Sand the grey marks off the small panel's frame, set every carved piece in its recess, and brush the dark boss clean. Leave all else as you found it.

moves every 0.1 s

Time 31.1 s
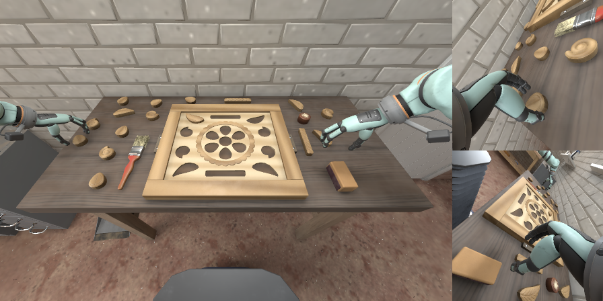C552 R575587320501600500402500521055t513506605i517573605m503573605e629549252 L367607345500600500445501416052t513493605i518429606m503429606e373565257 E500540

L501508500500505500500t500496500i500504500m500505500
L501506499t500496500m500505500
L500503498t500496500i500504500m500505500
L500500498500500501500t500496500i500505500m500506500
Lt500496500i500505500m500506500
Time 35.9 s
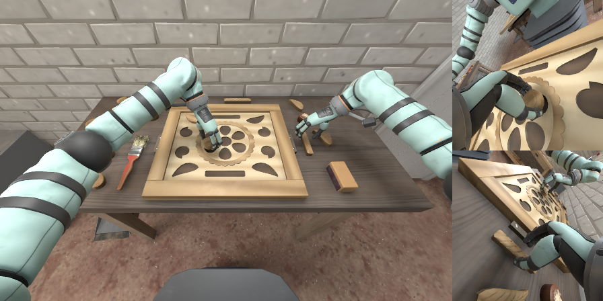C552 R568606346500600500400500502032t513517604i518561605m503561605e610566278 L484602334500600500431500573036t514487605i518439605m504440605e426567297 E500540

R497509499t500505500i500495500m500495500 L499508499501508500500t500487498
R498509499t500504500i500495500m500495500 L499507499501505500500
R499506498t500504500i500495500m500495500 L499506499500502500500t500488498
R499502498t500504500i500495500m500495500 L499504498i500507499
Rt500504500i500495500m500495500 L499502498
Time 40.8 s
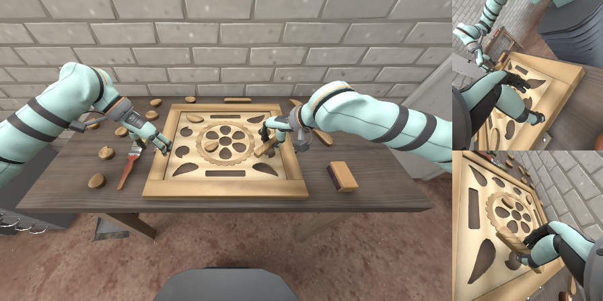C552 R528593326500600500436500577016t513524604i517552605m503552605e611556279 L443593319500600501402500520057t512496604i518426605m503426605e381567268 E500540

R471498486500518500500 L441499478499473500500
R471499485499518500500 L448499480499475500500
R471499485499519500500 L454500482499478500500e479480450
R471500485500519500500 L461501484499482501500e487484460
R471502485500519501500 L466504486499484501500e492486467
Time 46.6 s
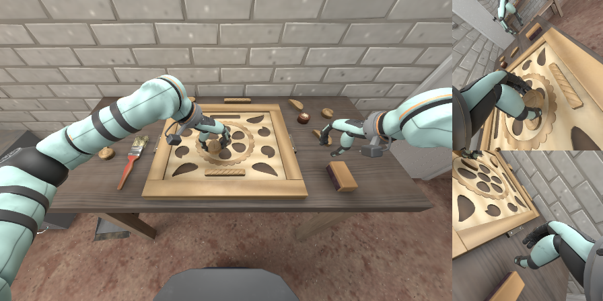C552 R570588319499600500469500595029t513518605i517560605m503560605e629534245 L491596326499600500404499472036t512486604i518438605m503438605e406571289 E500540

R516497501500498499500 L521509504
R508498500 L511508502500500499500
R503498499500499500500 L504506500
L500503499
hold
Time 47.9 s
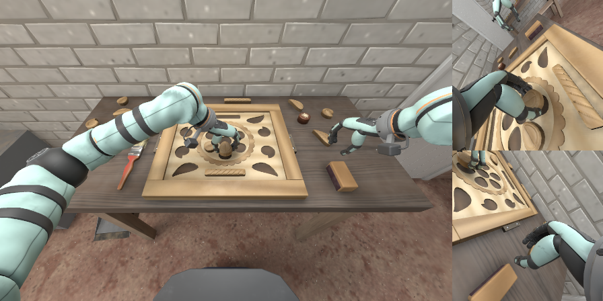C552 R575587320500600500467500594029t513518605i517560605m503560605e630532241 L498601328500600500404500473036t512486604i518438605m503438605e412574291 E500540

hold
L498502500500502500500
L498506500500504500500
L498507499500504500500
L498507499500503500500
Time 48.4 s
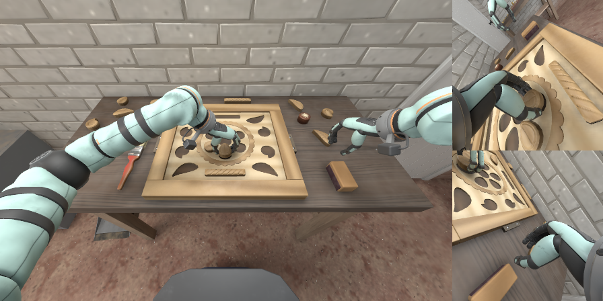C552 R574587320500600500467500594029t513518605i517560605m503560605e629532241 L497604328500600500403500478036t512486604i518438605m503438605e412575290 E500540

L499506499
L499504499
L499502499
L499501499
L499501499
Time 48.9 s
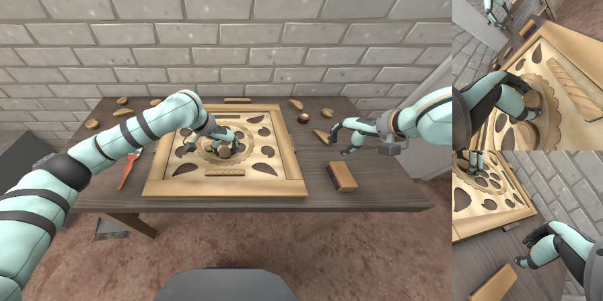C552 R574587320500600500467500594029t513518605i517560605m503560605e629532242 L497606328500600500402500478036t512486604i518438605m503438605e412577290 E500540

hold
hold
R499499502t500495500i500505500m500505500 L499499499t501493499i499505499m500502500
R499499505t500490500i500511500m500511500 L499498499t500501500i500501500m500501500
R499499509500501500500t500485500i500515500m500515500 Li500499500m500499500
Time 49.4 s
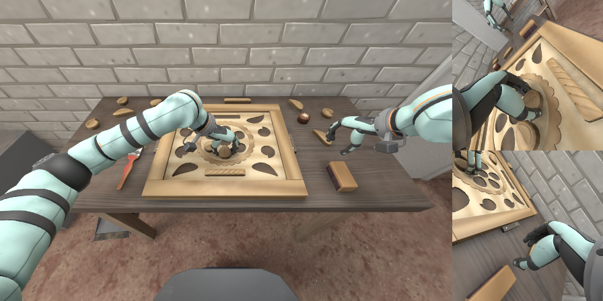C552 R574587322500600500467500594042t513512605i517567606m503567605e629533243 L497606328500600500402500478038t512487604i518437605m503437605e412577290 E500540

R500499514 L499497499t500501500i500498500m500498500
R500500518501502499500 L499495499t500502500i500498500m500497500
R500501521501502499500 L498493499t500503500i500497500m500497500
R500501524500502500500 L496489499500498500500t500508500i500492500m500492500
R500501525500502500500 L492484499500496500500t501511500i500487500m500487500
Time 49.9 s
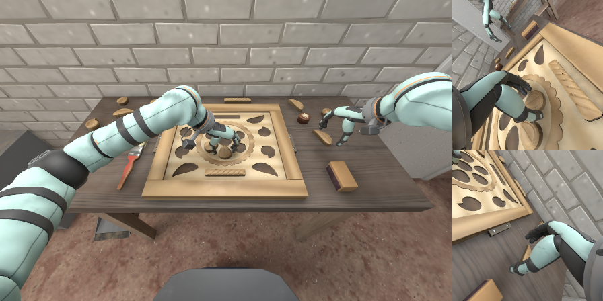C552 R575589334500600499470501595060t513503605i518575605m503575605e628540252 L496602328500600500403499476050t512493605i518430605m503431605e412575290 E500540

R499500525501502500500 L483481499500490500500
R499500525501503500500 L472480500501483499500e476491492
R499501525 L459482501501475499500t500502500e466490485
R499501524501502499500 L447486501500469500500e459486479
R500500524501502499500 L440490501499464500500e458484473
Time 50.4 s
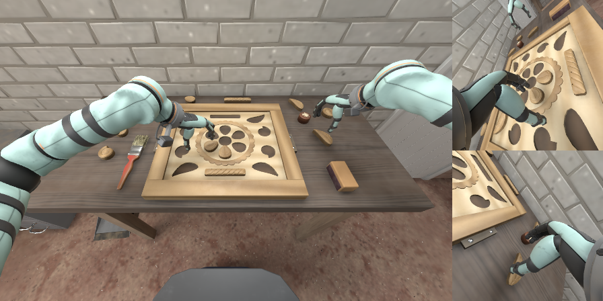C552 R575590348500600499474501597060t513503605i517575605m503575605e623546263 L475593328500600500423500436066t513500605i518422605m503422605e395568283 E500540

R500501524501502500500 L436494502499461500500
R500500524501502500500 L435496502500460500500
R501501524500502500500 L434498502500459501500
R501501523500502500500 L434499502499459501500
R500501522501502499500 L434500502499460500500
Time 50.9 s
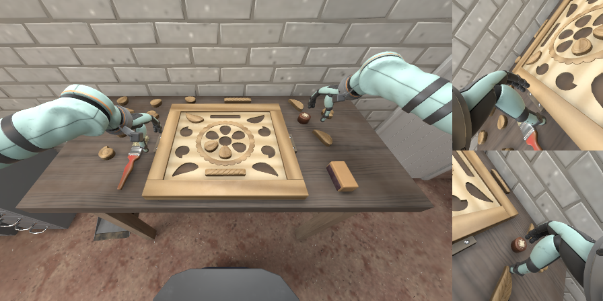C552 R575591362500600499477501597060t513503605i517575605m503575605e616551274 L439593330501600500490500401066t513500605i518422605m503422605e376557265 E500540

R500503521501502499500 L434502502500459501500
R501504520501502500500 L435504502500460501500
R501507518501502500500 L438507502500462501500
R500509516501502500500 L443510502500465501500
R501510512 L453513502499471501500
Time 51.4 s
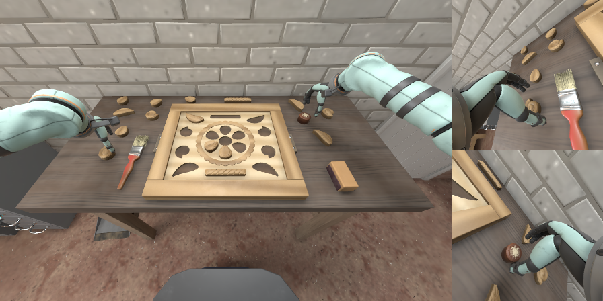C552 R576596373500600499481501598060t513503605i517575605m503575605e609555281 L406597331501600501557500418066t513500605i518422605m503422605e370549254 E500540

R501512509 L464515501499478501500
R500512505501501500500 L477515500500485501500
R500509502 L488513500500492501500
R500506500 L495509499500497500500
R500503499 L499505499500499500500
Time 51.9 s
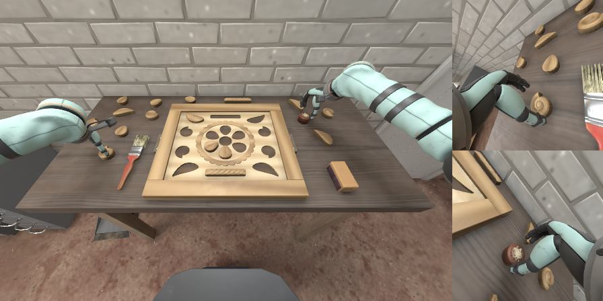C552 R576602376500600500482500598060t513503605i517575605m503575605e606558283 L396604331501600500572500431066t513500605i518422605m503422605e370551253 E500540

hold
R501499499
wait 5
R501498498 L502499499
hold
hold
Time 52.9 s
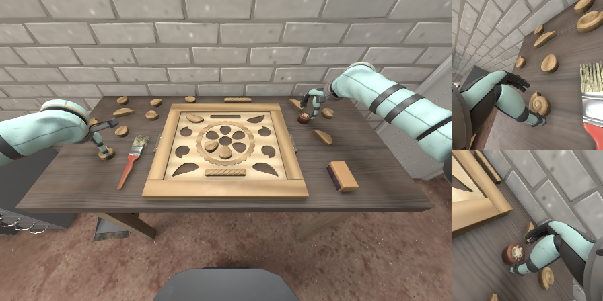C552 R576602376500600500482500598060t513503605i517575605m503575605e606559283 L397604331500600500572500431066t513500605i518422605m503422605e370552254 E500540

L500498498
hold
R500502499t500504500i500496500m500495500 L500501499500499500500t500495500i499505500m500505500
R500507498 L500505498500497500500
R500510498t500504500i500496500m500495500 L501508498500496500500i500505500m500505500
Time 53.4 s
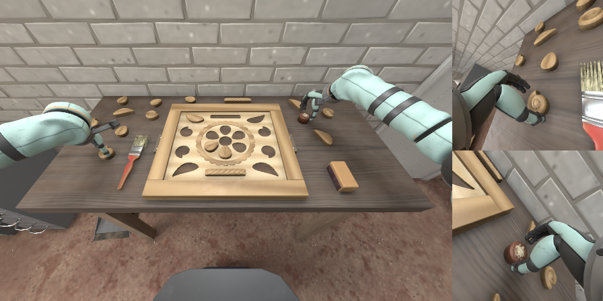C552 R576605375500600500482500598053t513506605i517572605m503571605e606559283 L397606331500600500574500433058t513496605i517426605m503426605e370552254 E500540

R500511499t500504500i500496500m500495500 L501509498500496500500t500496500i500505500m500505500
R501509499t500504500i500496500m500495500 L500507498t500496500i500505500m500505500
R500505498t500504500i500495500m500495500 L500505499t500496500i500505500m500505500
R500502498t500504500i500495500m500495500 L500502499t500496500i500505500m500505500
Rt500504500i500495500m500495500 Lt500496500i500505500m500505500
